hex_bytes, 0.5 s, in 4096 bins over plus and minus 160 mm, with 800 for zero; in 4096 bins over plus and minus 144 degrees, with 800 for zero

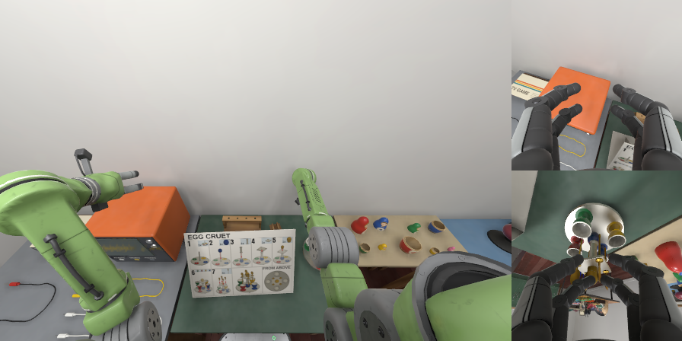R 287 710 376, 36 84 -41, 71 4 71, 36, tips 18 -26 146, 18 26 146, -18 13 146, -18 -10 145. L -388 371 335, -23 64 73, 95 0 30, 46, tips 18 31 146, 18 -32 146, -18 -31 147, -18 31 146. Base. Camera 1674, 0 69 72, 100 0 0

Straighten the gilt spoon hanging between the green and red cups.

8DF6714F574D7B774DBF080081180080080080080085780D80079580C800800801800800800A25800800800800800800800800800800800800800800800
